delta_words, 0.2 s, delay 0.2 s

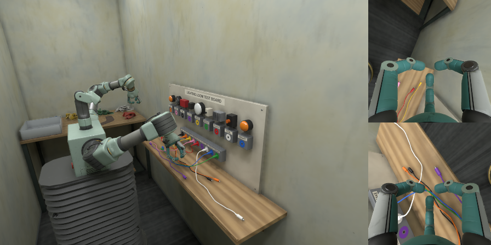R -36 541 1009, 43 80 -41, -58 60 55, 22, tips 0 -19 133, 17 10 132, -17 10 133. L -414 358 1670, 1 81 58, 1 -58 81, 22, tips 0 19 133, 16 -10 133, -17 -9 133. Base. Camera 640, -1 31 95, 100 4 0

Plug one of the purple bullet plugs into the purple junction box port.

R left 1 down 45 near 12 tipaway 1 cw 9t500500500i501500500m500500499 L right 0 close 1t500500500i500500500m500500500 B500500500
